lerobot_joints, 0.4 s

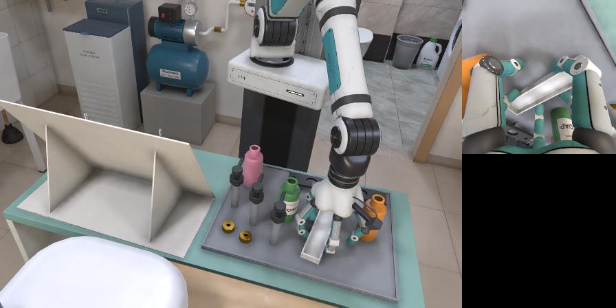R joints -38 43 87 0 50 125, 534 377 24, 0 0 -100, 7 -100 0, 83, tips 0 -52 146, 44 -16 146, 28 39 146, -28 39 146, -45 -16 146. Torso joints 693. Base. Camera 1134 447 634, -71 -38 -60, -50 86 5
{"j1.pos": -38.5, "j2.pos": 43.5, "j3.pos": 87.0, "j4.pos": 0.0, "j5.pos": 49.6, "j6.pos": 124.7, "grip.pos": 53, "thumb_x.pos": 0.0, "thumb_y.pos": -52.5, "thumb_z.pos": 146.4, "index_x.pos": 44.4, "index_y.pos": -15.9, "index_z.pos": 146.0, "middle_x.pos": 28.0, "middle_y.pos": 39.3, "middle_z.pos": 146.4, "ring_x.pos": -27.9, "ring_y.pos": 39.1, "ring_z.pos": 145.9, "little_x.pos": -44.5, "little_y.pos": -15.9, "little_z.pos": 145.9, "t1.pos": 693.1, "forward.pos": 0.0, "left.pos": 0.0, "turn_left.pos": 0.0}

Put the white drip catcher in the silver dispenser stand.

{"j1.pos": -38.5, "j2.pos": 43.6, "j3.pos": 86.9, "j4.pos": 0.0, "j5.pos": 49.6, "j6.pos": 124.7, "grip.pos": 58, "thumb_x.pos": 0.0, "thumb_y.pos": -54.5, "thumb_z.pos": 146.6, "index_x.pos": 52.3, "index_y.pos": -17.3, "index_z.pos": 146.6, "middle_x.pos": 32.8, "middle_y.pos": 44.7, "middle_z.pos": 146.7, "ring_x.pos": -31.9, "ring_y.pos": 43.6, "ring_z.pos": 146.5, "little_x.pos": -52.6, "little_y.pos": -16.6, "little_z.pos": 146.5, "t1.pos": 693.1, "forward.pos": 0.0, "left.pos": 0.0, "turn_left.pos": 0.0}
